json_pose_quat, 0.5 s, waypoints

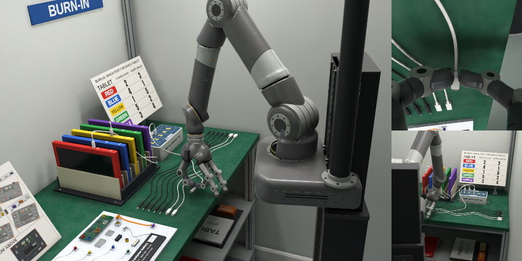R 394 -124 35, 0 26 -97, -93 36 9, 4, tips 0 -16 158, 30 108 169, 0 12 160, -30 107 170. Base. Camera 108 1139 854, 19 -89 -41, -98 -18 -6
{"arm": {"position": [0.394, -0.124, 0.035], "rotation": [0.075, -0.556, 0.821, 0.108], "gripper": 0.004, "thumb": [0.000, -0.016, 0.158], "index": [0.030, 0.108, 0.169], "middle": [0.000, 0.012, 0.160], "ring": [-0.030, 0.107, 0.170]}, "base": [0.000, 0.000, 0.000]}

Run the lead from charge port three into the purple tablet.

{"arm": {"position": [0.401, -0.134, 0.058], "rotation": [0.060, -0.616, 0.780, 0.097], "gripper": 0.000, "thumb": [0.000, -0.003, 0.150], "index": [0.030, 0.096, 0.175], "middle": [0.000, -0.007, 0.148], "ring": [-0.030, 0.097, 0.176]}}
